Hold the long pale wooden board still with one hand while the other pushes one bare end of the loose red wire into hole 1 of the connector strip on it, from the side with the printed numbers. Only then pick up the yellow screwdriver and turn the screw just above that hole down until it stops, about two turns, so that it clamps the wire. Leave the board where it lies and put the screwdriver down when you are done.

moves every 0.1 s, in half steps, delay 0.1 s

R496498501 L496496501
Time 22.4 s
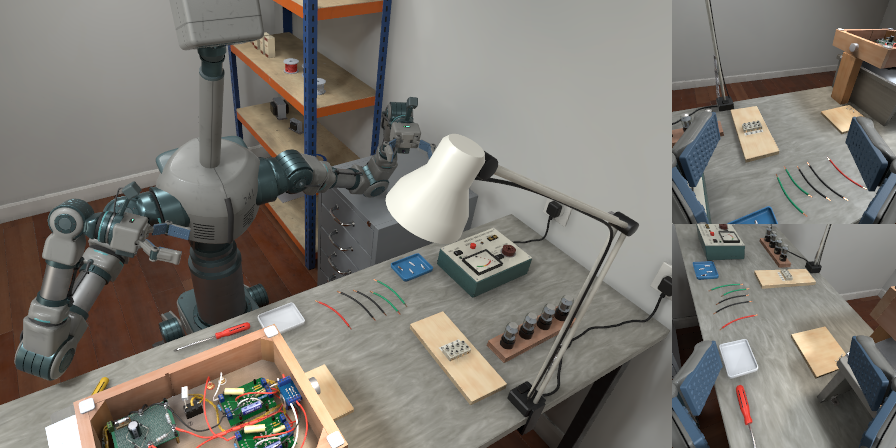C538 R429670445596529500507476403096e352725422 L553663525507507401400495493096e537732608

R496492501e492498502 L496492501
R497480503e478482509 L495480504499500498500e504490492
R495466506497500499500e469466516 L495466506e505478488
R494456506e467456521 L494454506497500499500e503466491
R495448504e468448518 L495446504e505454494
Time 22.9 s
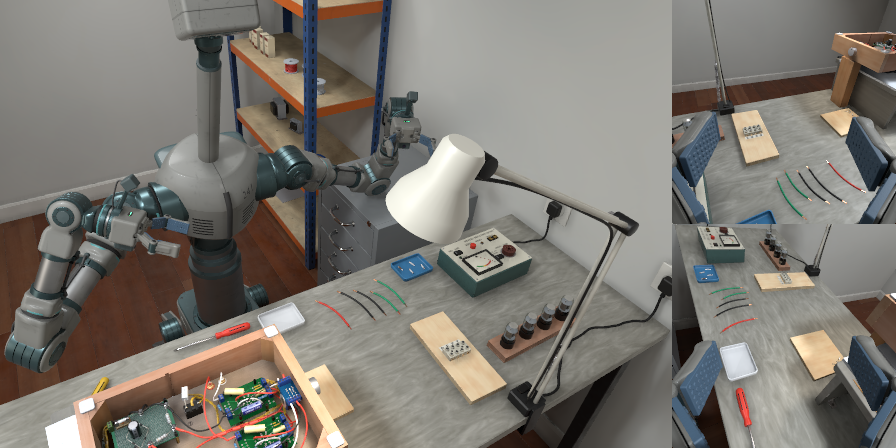C538 R428664446596529500507475404096e346718424 L553657526507506400400496493096e537727607

R496440501e473440515 L496438501e509444495
R497442499e478442515 L498442501e508444498
R496450501e482452516 L496450501e500452500
R496454501e484456515 L498454501e500456500
R498458501e486460515 L498456501e500458500
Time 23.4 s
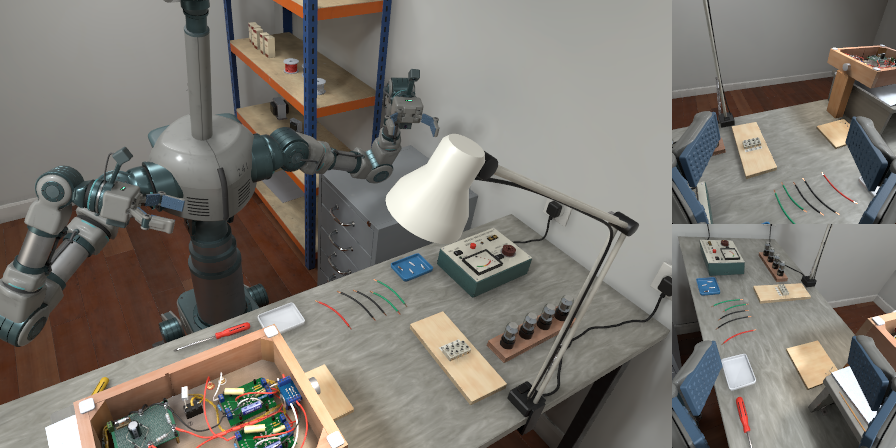C538 R428649446596529500507475403096e340702428 L553643526507506400400496493096e538714606

R497460499e486460515 L498458501e498460501
R497458499e486460515 L498458501e498460501
R497456499e487456512 L498456501e499458498
R498456501e487456512 L497456499e499456498
R498458501e485456513 L497458499e499458498
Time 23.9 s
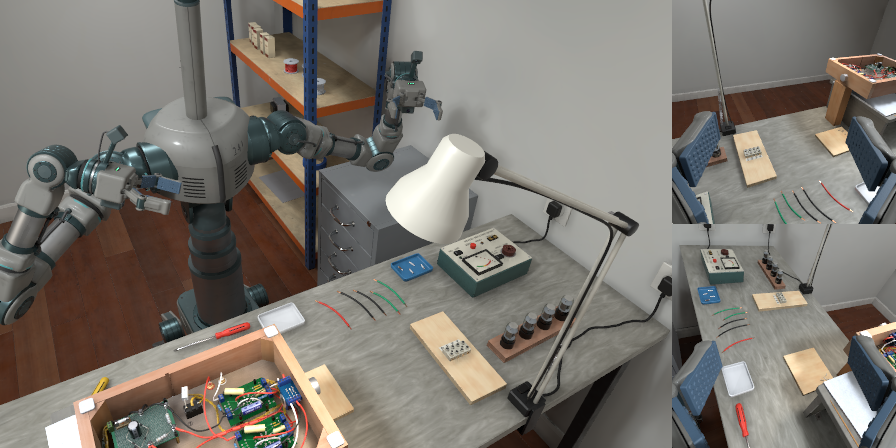C538 R428639446596529500507475403096e336690432 L553632526507506400400496493096e538703606

R497460499502500499500e483456514 L497458499e499458498
R497464499e483460514 L500462500503500501500e499462496
R499472498e480464517 L499470498e494470495
R499484498e481476514 L497484499e496486493
R497496499e490490507
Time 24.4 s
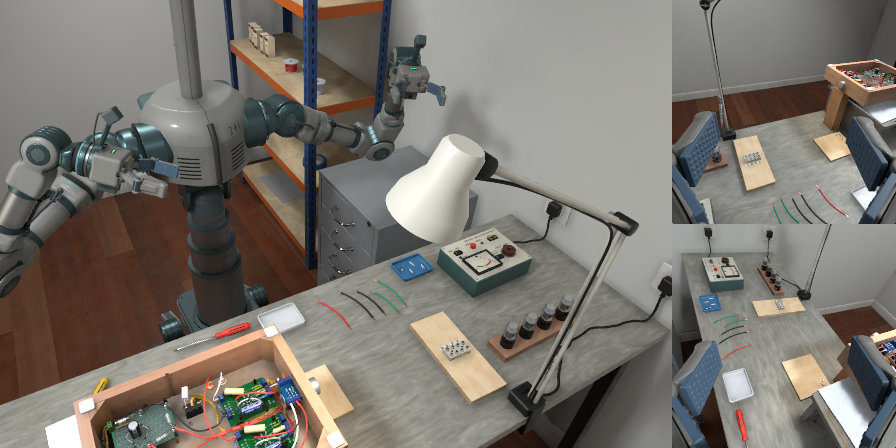C538 R429631445596529500507476403096e331680436 L553624526506507400400496493096e537695604

hold
hold
R497494503500500500500
L497494503
B502504500
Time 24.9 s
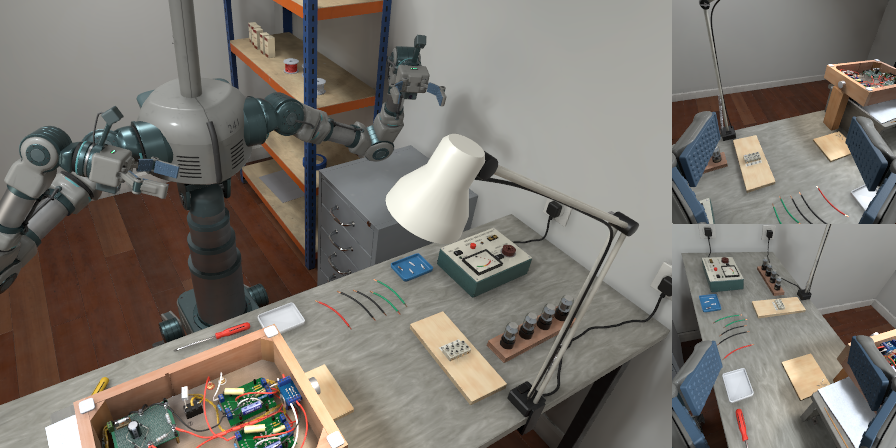C538 R429631445596529500508476403096e331679436 L553624525507507400400496493096e537695604

L498496501 B506516500
B512531500
B516542501
B517546501
B516541501
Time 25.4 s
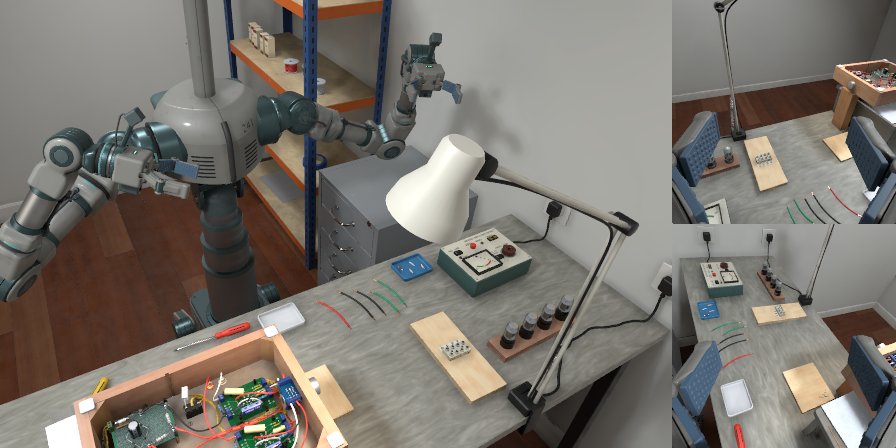C538 R446632448596529501508476403096e349679438 L570625528507508401400496493096e554695608

B512529500
hold
hold
hold
hold
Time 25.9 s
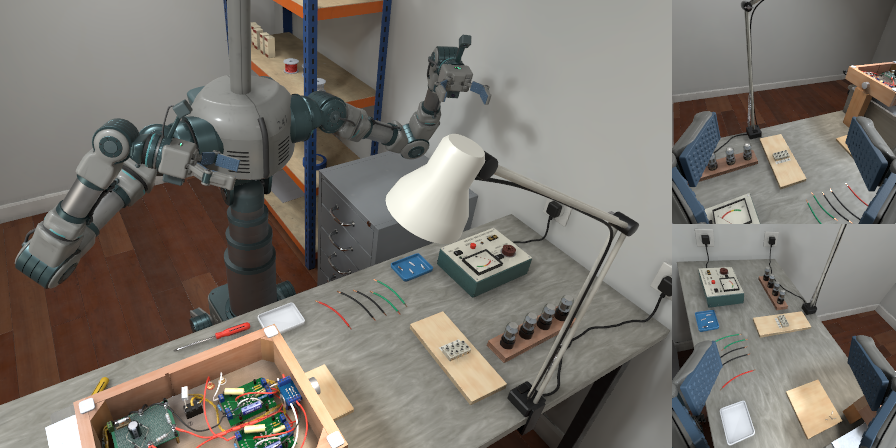C538 R453631450596529500508476403096e354680442 L578624531507507400400496493096e562693609

hold
hold
hold
hold
hold
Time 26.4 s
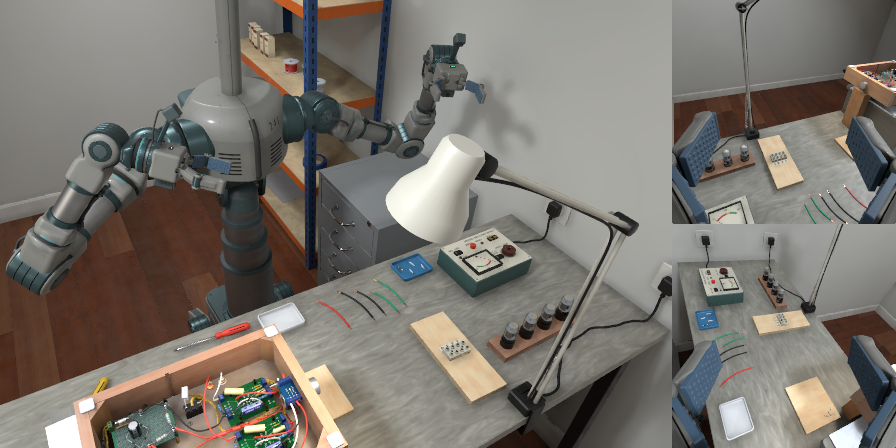C538 R454631450596529500508476403096e356679441 L578625530507507401400495493096e562695609

R496498499
R496498499500500500460 L492496496500502500460 B500500500
R500504500500500500460 L488502483502508506460
R509508501501500502460 L484512467502516512460
R520514502501500502460 L475522445504526520463
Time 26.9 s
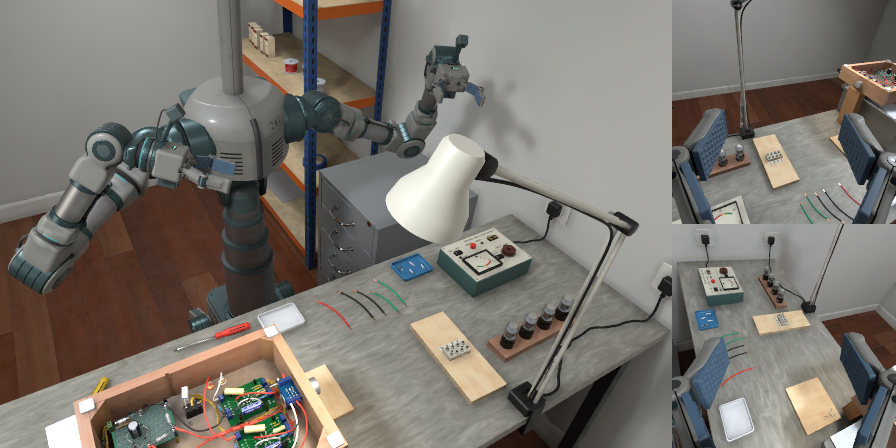C538 R455632450595530500508476403069e357680440 L577626527500508400400491499069e562694609

R525520501503500503460 L466530425504534526500
R532526501503500503474 L461532416507538529500
R536532501502500506500 L456532413510536531500
R540534502502502506500 L452530414513530527500
R541534504504502505500 L450530413517526526500
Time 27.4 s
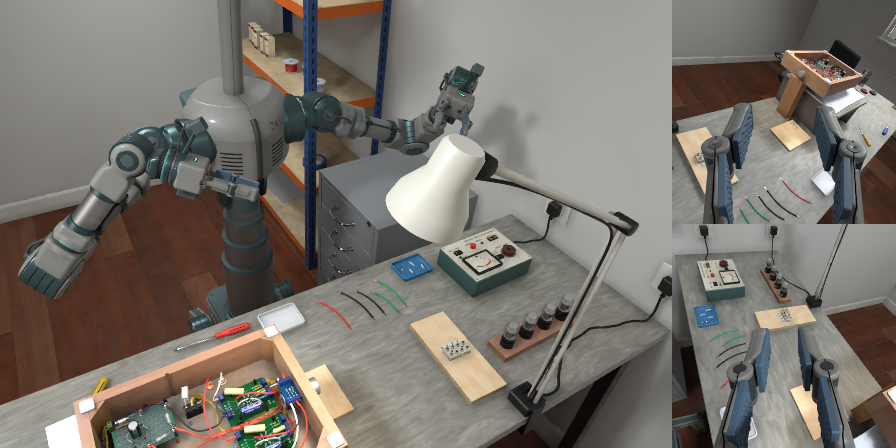C538 R465640450594534501509479403022e363682438 L567635504467512406410465527050e567688605

R540534502504500505500 L448528414520520525500e530452468
R542536501502500506500 L444526415524514524500e530460449
R542536501502502506500 L442526415528508523500e527470431
R540534502504502505500 L439526418531504520500e523478413
R540534502504500505500 L436526422536498516500e519486406
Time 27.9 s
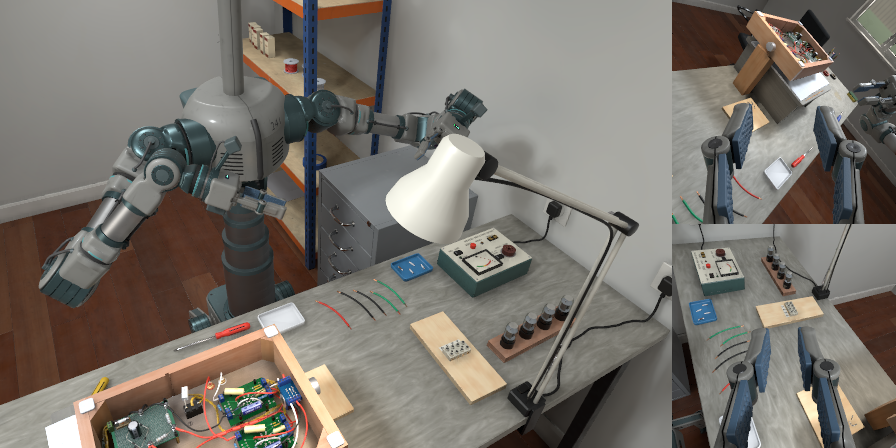C538 R477650451592539501509482402022e373685436 L553644481453524415424440526050e574679591

R542536501502500506500 L432528423540494513500
R540534500501502504500 L431530425541490510500
R539532503501502504500 L428534430544486507500
R532526503503500503500 L427540439547484502500
R526520502503500503500 L425548448547480498500
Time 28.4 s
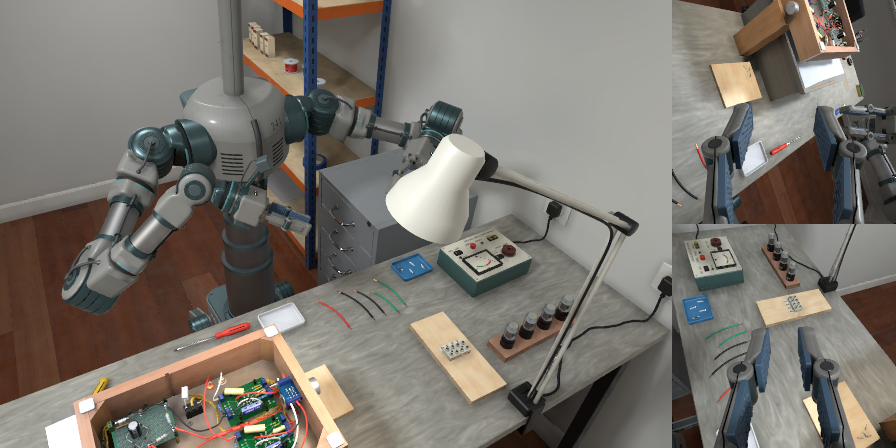C538 R489660451590543502509485402022e382690436 L535654461456551426430429492050e576673564

R519516500501502504500 L424558459546478494500
R513510502 L426566471543478489500
R505504503 L435576487538478480500
L441584499532480475500
L450588514524484469500
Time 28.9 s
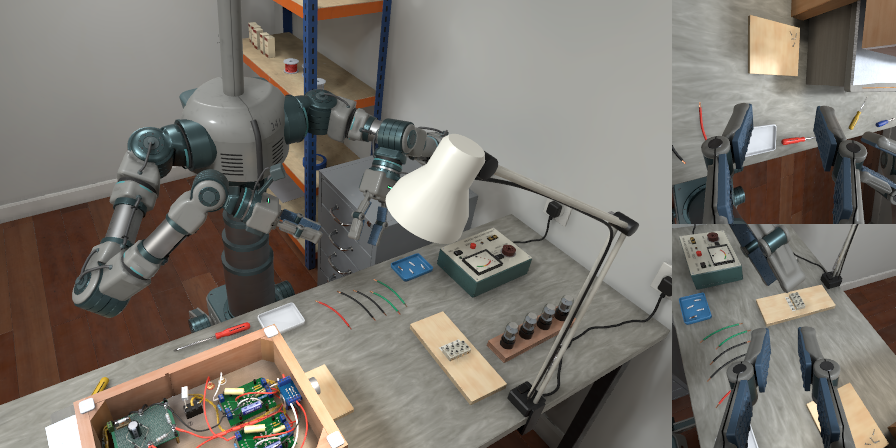C538 R492663451589545501509485401022e386691436 L517674454478580444428448454050e571667542

L460588525515488468500
L468590533508492466500
L475592539505496463500
L480588544501500462500
L485588547494502462500
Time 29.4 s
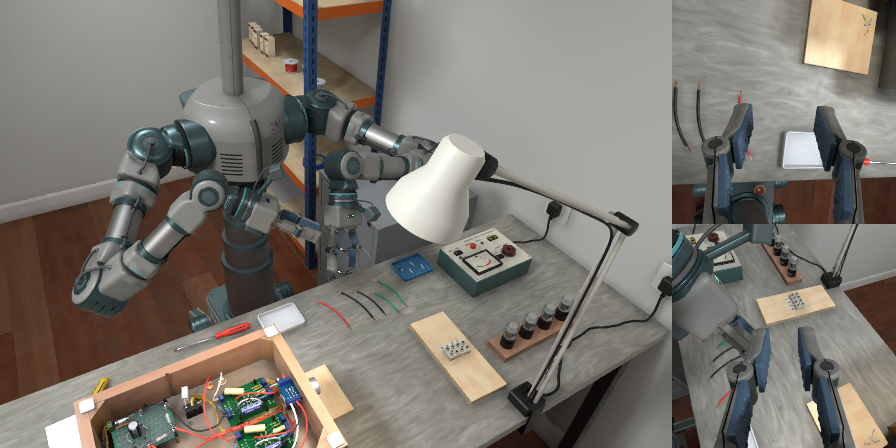C538 R492663451589545501509485401022e386691436 L509699463509586450419478446050e566672535

L488586548493504463500
L491580545493504464500
L492562536495504470500e488516489
L493542525496502480500e493494485
L498520513497502490500e498488492
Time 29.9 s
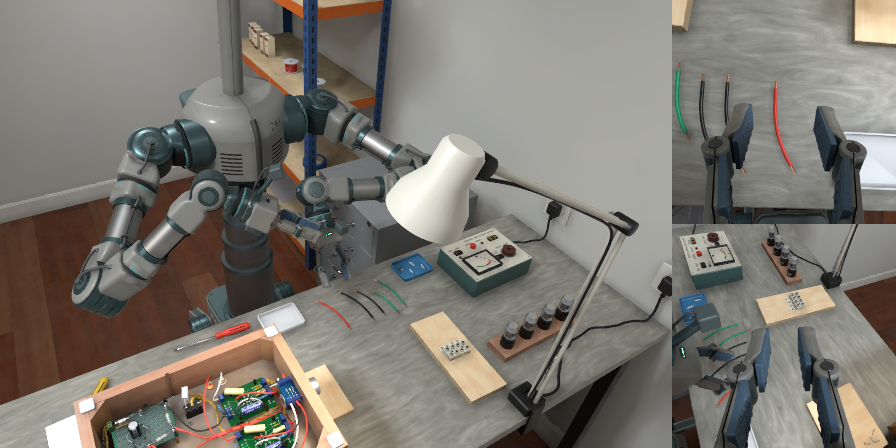C538 R492663451589545501509485401022e386691436 L506718473531577444413499450050e563678532

L500506506
hold
hold
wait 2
R499496504 L501496502
R499494504
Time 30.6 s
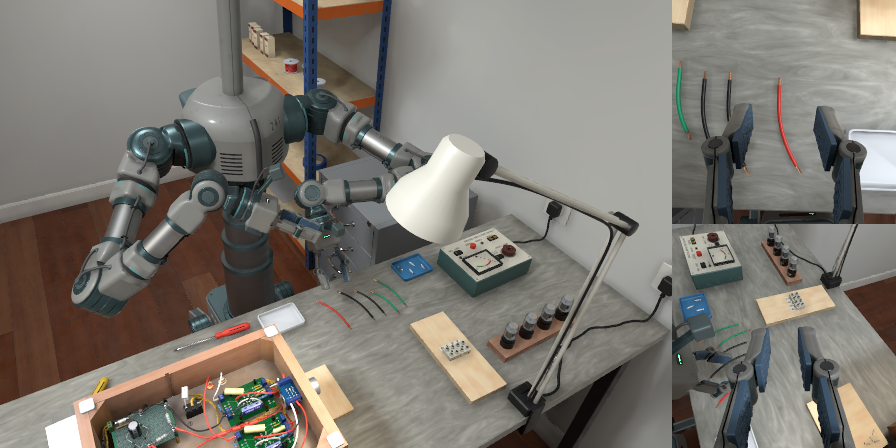C538 R492663451589545501509485401022e385691436 L506720474531577444413500451050e563677532

hold
L499496503
hold
L501500502499500498472
L505514496
L511532488500498500500
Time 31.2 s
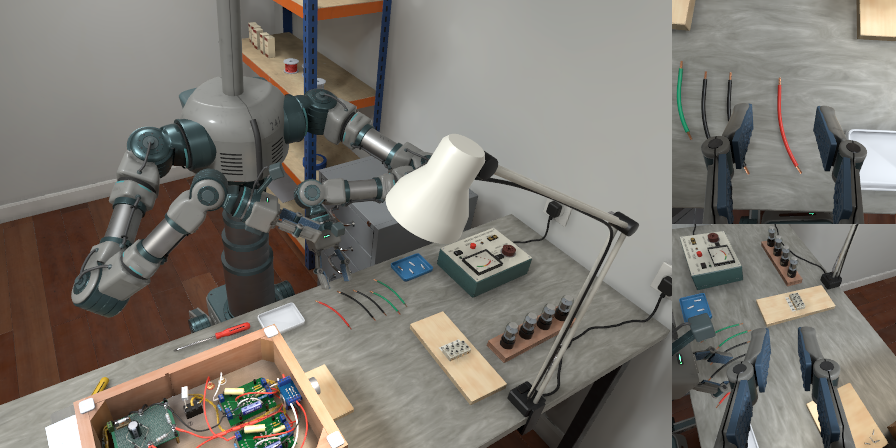C538 R492663451589545501509485401022e386691436 L507720474532576444413500451042e563678533

L516552478
L519566473
L519566475500500500500
L517560480e496520508
L509546489
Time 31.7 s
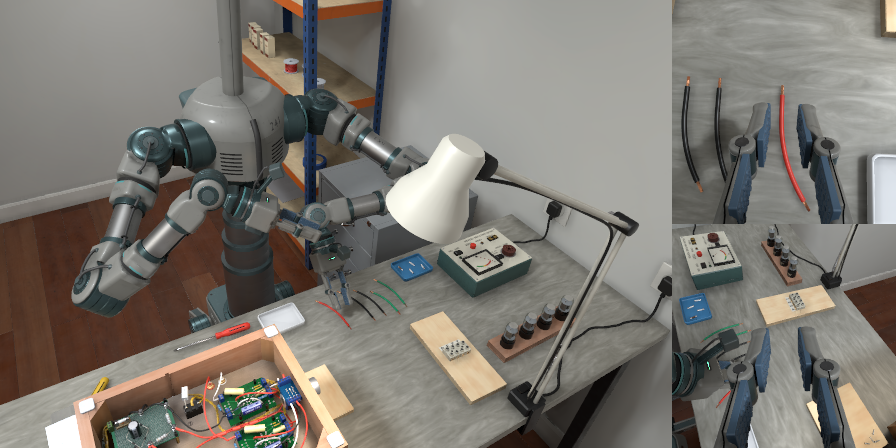C538 R492663451589545501509485401022e386691436 L511736467533577445414501449022e563685535

L503532495
L500516500
hold
hold
hold
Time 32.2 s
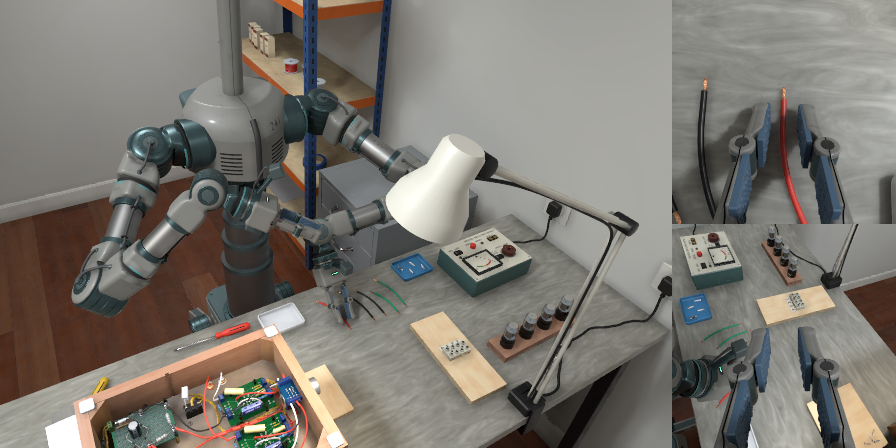C538 R492663451589545501509485401022e386691436 L512742466533577445414500450021e562687536

L501498502
L501500502
hold
hold
L501500502500500500479
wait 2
L498498501
